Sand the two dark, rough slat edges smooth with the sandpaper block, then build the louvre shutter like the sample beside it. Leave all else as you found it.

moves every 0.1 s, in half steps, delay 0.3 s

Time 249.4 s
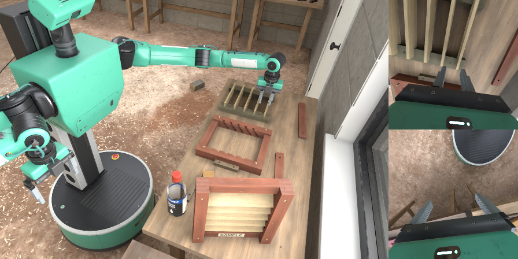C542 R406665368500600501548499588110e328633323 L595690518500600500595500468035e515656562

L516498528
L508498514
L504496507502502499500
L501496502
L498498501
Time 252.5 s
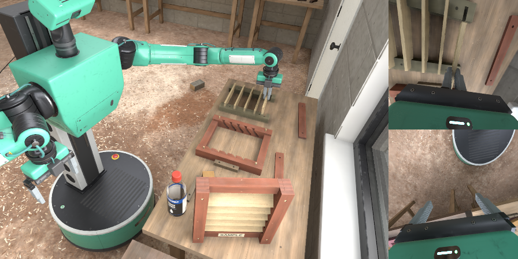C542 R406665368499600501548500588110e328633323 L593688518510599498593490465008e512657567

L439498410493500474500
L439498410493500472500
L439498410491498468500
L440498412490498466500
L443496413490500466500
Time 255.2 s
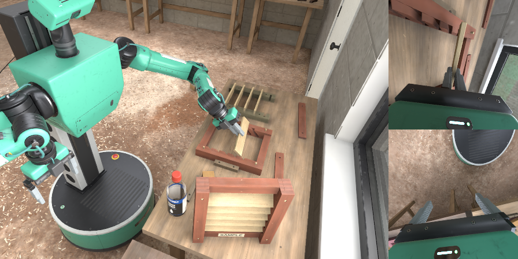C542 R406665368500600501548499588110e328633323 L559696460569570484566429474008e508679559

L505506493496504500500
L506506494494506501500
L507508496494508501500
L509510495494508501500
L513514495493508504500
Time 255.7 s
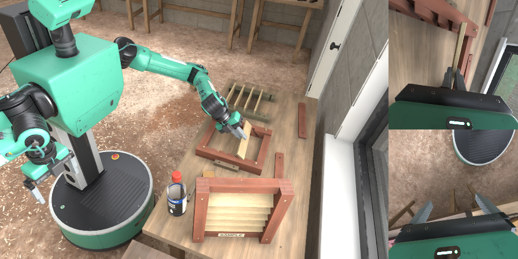C542 R406665368500600501548499588110e328633323 L562700458568571482566429475008e508680558

L518518495495506503500
L520520496496504500500
L519520494
L516516496
L512512498500500500500
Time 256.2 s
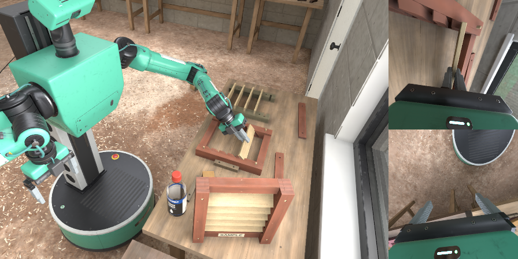C542 R406665368500600501548499588110e328633323 L565703457565571475567430474008e507681560

L508510498
L505506497
hold
L501500502
hold
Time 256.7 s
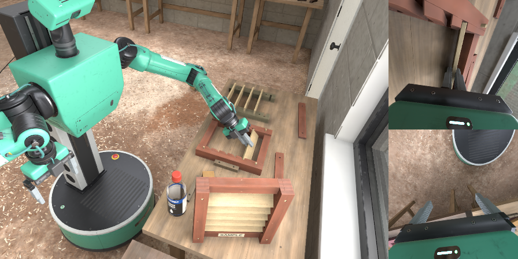C542 R406665368500600501548499588110e328633323 L569708456565571474566429475008e506682558

hold
L501500502500500500510
L501500502500500500508
hold
hold
L491490505
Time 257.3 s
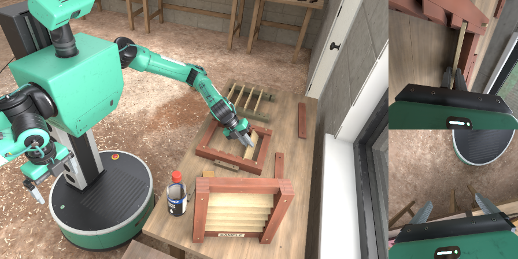C542 R406665368500600501548499588110e328633323 L570708456566571474566429475018e506683558

L478476510
L477462529501500506510
L486454558507500517500
L504452582510500526500
L520458594511500533500
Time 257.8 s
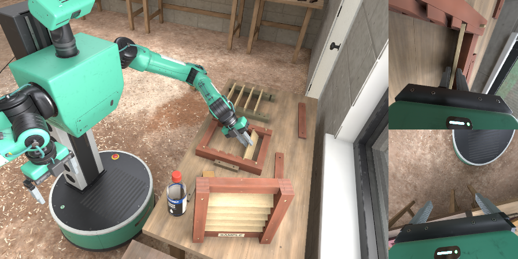C542 R406665368500600501548499588110e328633323 L567704458564572474567431474021e506681561

L528464599512500534500
L529468601513500536500
L529470603514498533500
L531474602512498530500
L532482603511500528500
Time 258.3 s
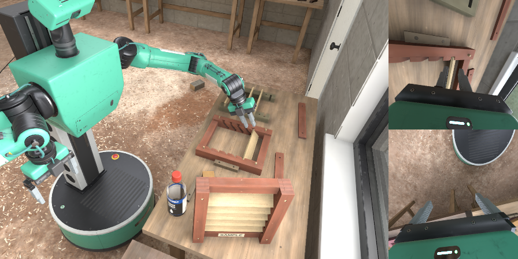C542 R406665368500600501548499588110e328633323 L572694482542589483583455468026e507668571

L533486605510500526500
L533492605509500525500
L532496603507500521500
L533500605508500518500
L533500605510500517500
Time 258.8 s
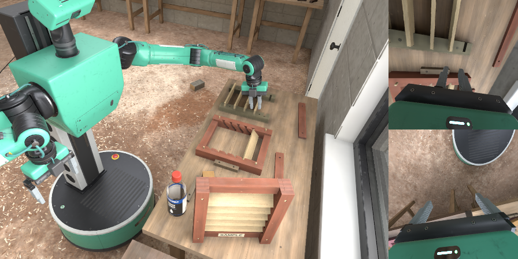C542 R406665368500600501548499588110e328633323 L580690506520598491591478465026e507662575

L529508594507500517500
L523520574505498513500
L514536550505498509500
L507548526505500504500
L501552511
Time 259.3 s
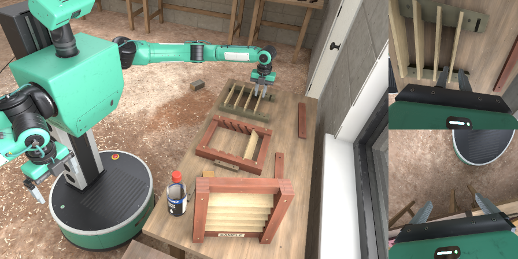C542 R406665368500600501548499588110e328633323 L590692533502600498593497464026e508657576

L499548503
L498534501
L497520499
hold
hold
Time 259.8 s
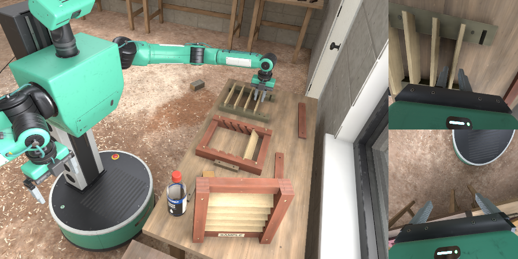C542 R406665368500600501548500588110e328633323 L591704536500600500593500464026e507660575

hold
L498498501500500500474
hold
hold
hold
hold
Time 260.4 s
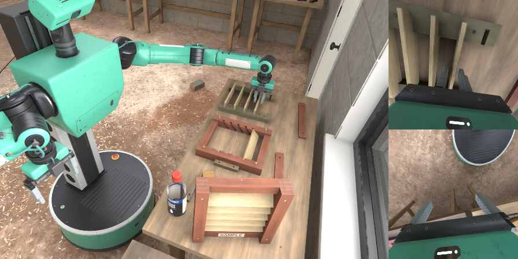C542 R406665368500600501548500588110e328633323 L591706536500600500593500464025e507661576

hold
L497486499
L497466499
L495440496499500498500
L490416487498500497500
L476420465499500494500
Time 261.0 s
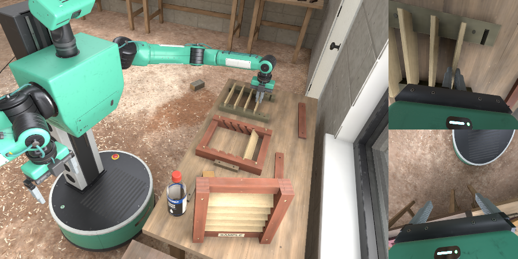C542 R406665369499600501548500588110e328633323 L591704536500600500593500464008e507661576

L459444438498500488500
L445474418496500484500
L442490411496498484500
L442498408495498482500
L442500408494500481500
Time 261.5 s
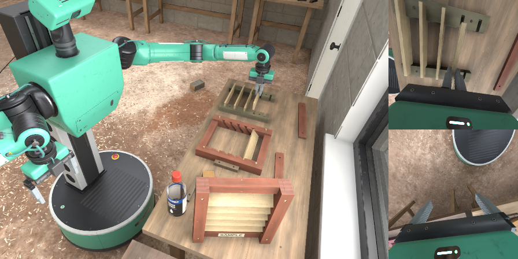C542 R406665368499600501548500588110e328633323 L585688527507600499593493464008e507657577

L442500408494500476500
L442498408493498474500
L442500408492498470500
L443498410491500468500
L443498410490500466500
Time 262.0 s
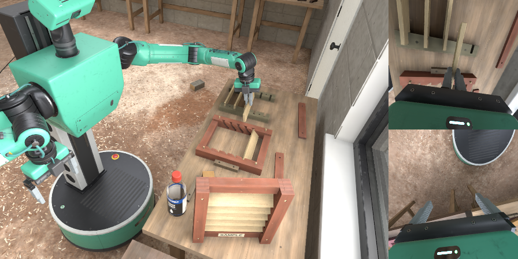C542 R406665368499600501548500588110e328633323 L570688504526596494590474466008e504662579

L445496409492498465500
L447496413492498465500
L448496415492498465500
L454502429492500470500
L465508446495500478500
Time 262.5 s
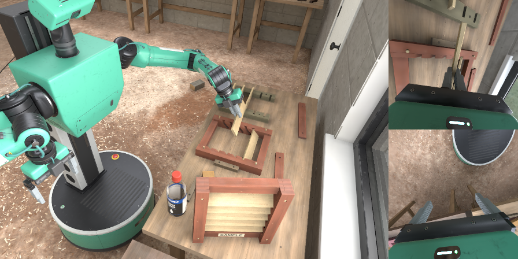C542 R406665368499600501548499588110e328633323 L554688478556582487577443471008e506670572

L478512469497500486500
L489512483
L495510496499500498500
L498506501
hold
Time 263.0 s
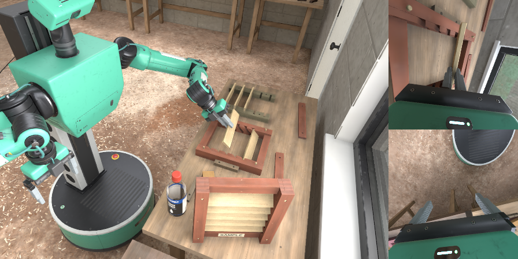C542 R406665368500600501548499588110e328633323 L546690465569570484566429474008e507677563

L498500501
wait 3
L504502500
L512510498
L519518497
L520522496
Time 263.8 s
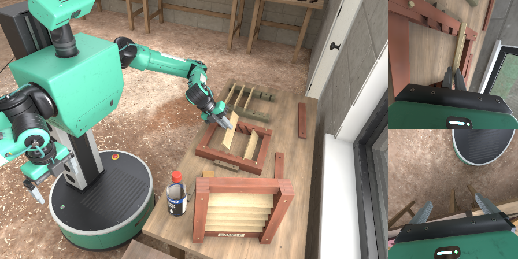C542 R406665368500600501548499588110e328633323 L546691465569570484566429475008e507678563

L519522494
L519520494
L514514492
L508510489
L503506489498502501500
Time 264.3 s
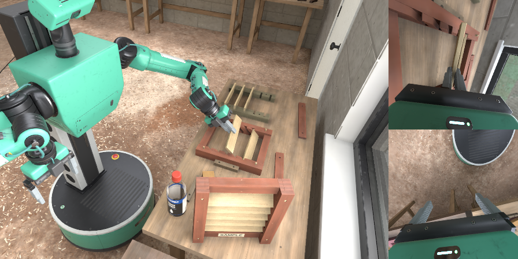C542 R406665368500600501548499588110e328633323 L550696464569571484566430475008e506679562

L503506494497504502500
L504506495492506502500
L507508496492508502500
L510510494492508502500
L513514495494508501500
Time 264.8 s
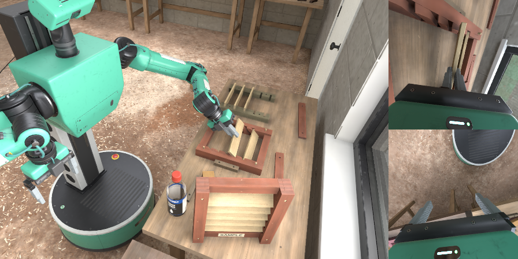C542 R406665369500600501548499588110e328633323 L553700462568571483566430475008e506681562

L518518495494506501500
L519520494
L519520494498502501500
L516516496
L512512498
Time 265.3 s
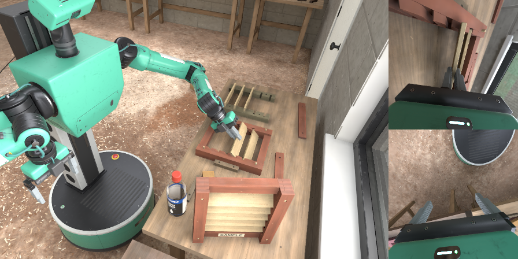C542 R406665368500600501548499588110e328633323 L557703461566571475566429475008e505681564

L508508498
L504506500
hold
L501500502
hold
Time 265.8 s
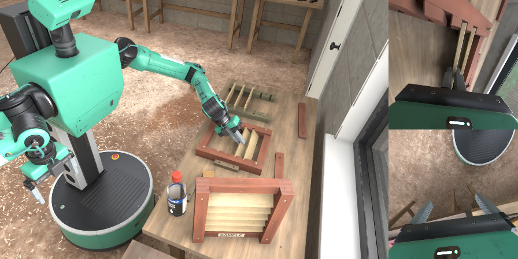C542 R406665368500600501548499588110e328633323 L561708459565571474566430475008e504682563

hold
L501500502500500500510
L501500502500500500508
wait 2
L491490505
L478474510
